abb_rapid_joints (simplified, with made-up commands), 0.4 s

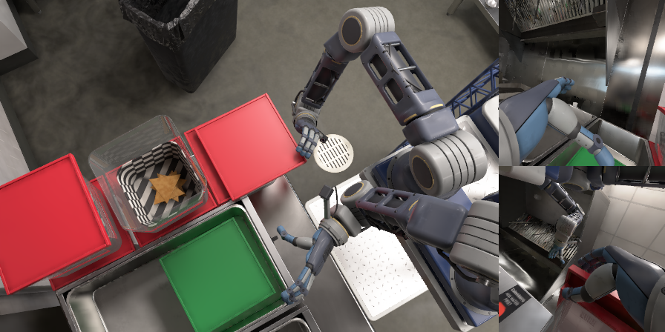R joints 97 88 24 106 -138 -106 -9, 418 -332 153, 79 61 9, -24 16 96, 50, tips 12 8 104, 18 71 105, 4 71 105, -11 71 102. L joints -38 30 19 132 65 -93 40, 619 -127 362, 91 -33 -26, -41 -82 -41, 81, tips 13 31 89, 18 -110 89, 3 -110 91, -11 -112 88. Torso joints 739. Camera 678 -129 1234, -12 -22 -97, -88 47 0
T_ROB_R: MoveAbsJ [97.2,87.9,23.8,105.5,-138.1,-105.7,-8.9], v10, fine, tool0;
T_ROB_R: g_MoveTo 50.5;
T_ROB_R: Set_thumb [12.3,8.0,104.3];
T_ROB_R: Set_index [17.6,71.1,105.0];
T_ROB_R: Set_middle [3.5,71.0,105.2];
T_ROB_R: Set_ring [-10.5,71.3,101.7];
T_ROB_L: MoveAbsJ [-37.7,30.5,19.0,132.1,64.9,-93.4,40.4], v10, fine, tool0;
T_ROB_L: g_MoveTo 80.6;
T_ROB_L: Set_thumb [13.3,31.5,88.7];
T_ROB_L: Set_index [17.8,-110.3,89.5];
T_ROB_L: Set_middle [3.4,-110.3,90.6];
T_ROB_L: Set_ring [-10.5,-111.6,87.6];
Set_torso [739.3];

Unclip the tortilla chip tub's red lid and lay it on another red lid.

T_ROB_R: MoveAbsJ [101.0,86.2,20.4,109.1,-142.6,-106.8,-11.3], v150, fine, tool0;
T_ROB_R: g_MoveTo 59.6;
T_ROB_R: Set_thumb [12.3,3.8,104.2];
T_ROB_R: Set_index [17.6,75.7,105.0];
T_ROB_R: Set_middle [3.5,74.9,105.2];
T_ROB_R: Set_ring [-10.5,74.8,101.7];
T_ROB_L: Set_thumb [13.2,31.6,88.5];
T_ROB_L: Set_index [17.7,-110.2,89.5];
T_ROB_L: Set_middle [3.5,-110.3,90.5];
T_ROB_L: Set_ring [-10.4,-112.3,87.2];
